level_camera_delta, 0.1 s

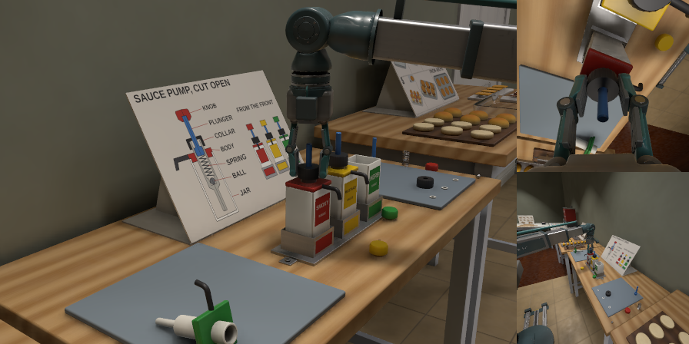R 84 272 907, 0 100 0, 97 0 -24, 36. Base. Camera 425, 0 29 96, 100 1 0

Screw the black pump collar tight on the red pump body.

R500500500500567499491 B500500500
